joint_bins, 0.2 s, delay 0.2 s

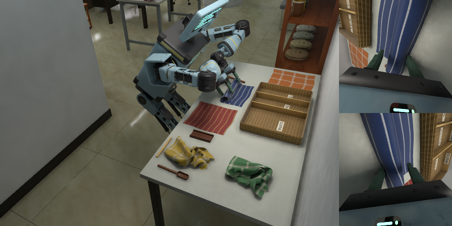R joints 133 20 -103 135 55 -95 27, 433 -57 838, 61 -2 -79, 79 0 61, 62. L joints 139 25 -110 139 54 -88 29, 435 87 838, 62 0 -79, -79 0 -62, 62. Torso joints 296. Base. Camera 863 -1525 1825, -41 69 -60, 88 47 -7

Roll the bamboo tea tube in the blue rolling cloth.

128 127 128 128 127 127 129 125 128 128 128 128 128 128 128 126 128 128 128 128
